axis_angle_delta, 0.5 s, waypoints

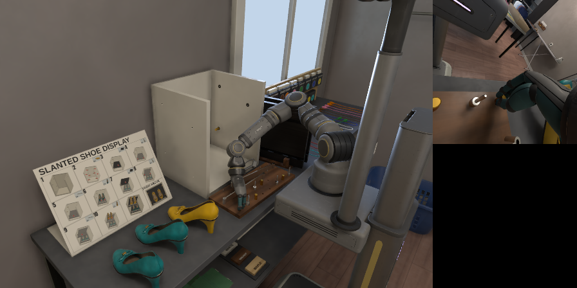R 299 211 38, 0 0 -100, -70 71 0, 2, tips 13 32 104, 20 44 105, 5 49 105. Base. Camera -232 986 773, 58 -68 -45, -76 -65 2

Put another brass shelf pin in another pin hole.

position: 0.9 -0.2 3.7; rotation: -0.79 -0.29 0.54 0.2; gripper: 0.0; thumb: 0.1 0.8 -0.3; index: -0.1 -0.4 -0.2; middle: 0.0 -0.4 -0.2
